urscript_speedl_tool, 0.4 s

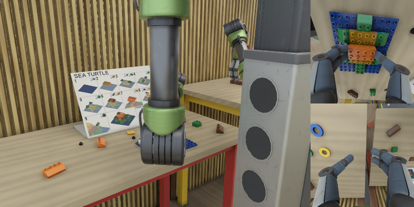R 401 216 1223, 0 100 -1, -76 0 -65, 41, tips 0 -30 145, 12 29 147, -12 29 147. L 24 388 937, 2 100 0, -57 1 82, 57, tips 0 36 144, 12 -38 146, -12 -38 146. Base. Camera 438, 0 27 96, 100 1 0

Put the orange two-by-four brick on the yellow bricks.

speedl(in_tool([-0.001, 0.000, 0.000, 0.00, 0.00, 0.00]), a=5) # right
rq_move(171) # right
set_thumb([0.000, 0.000, 0.000]) # right
set_index([0.000, 0.000, 0.000]) # right
set_middle([0.000, 0.000, 0.000]) # right
speedl(in_tool([0.002, -0.003, 0.020, 0.01, 0.02, 0.00]), a=5) # left
rq_move(170) # left
set_thumb([0.000, 0.000, 0.000]) # left
set_index([0.000, 0.000, 0.000]) # left
set_middle([0.000, 0.000, 0.000]) # left
set_base([0.000, 0.000, 0.000])
